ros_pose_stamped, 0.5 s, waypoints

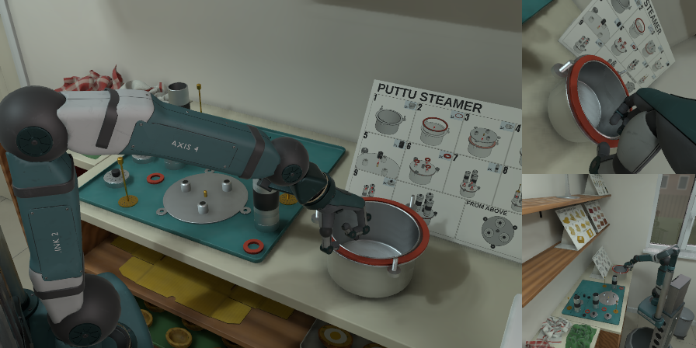R 513 -78 123, 4 -25 -97, 99 15 0, 20, tips 17 23 106, 17 71 108, 7 44 74. Base. Camera 60 -690 781, 35 75 -56, 90 -43 -2
pose: {position: {x: 0.5133, y: -0.0784, z: 0.1232}, orientation: {x: 0.645, y: 0.753, z: -0.084, w: 0.097}}
gripper: {position: 0.0198}
thumb: {thumb_x: 0.0169, thumb_y: 0.0226, thumb_z: 0.1062}
index: {index_x: 0.0172, index_y: 0.0711, index_z: 0.1078}
middle: {middle_x: 0.0066, middle_y: 0.0436, middle_z: 0.0739}
base: {forward: 0.0000, left: 0.0000, turn_left: 0.000}

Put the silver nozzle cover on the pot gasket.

pose: {position: {x: 0.5136, y: -0.0784, z: 0.1257}, orientation: {x: 0.645, y: 0.753, z: -0.084, w: 0.096}}
gripper: {position: 0.0339}
thumb: {thumb_x: 0.0179, thumb_y: 0.0106, thumb_z: 0.1202}
index: {index_x: 0.0142, index_y: 0.0861, index_z: 0.1228}
middle: {middle_x: 0.0066, middle_y: 0.0437, middle_z: 0.0740}
base: {forward: 0.0003, left: 0.0000, turn_left: 0.000}
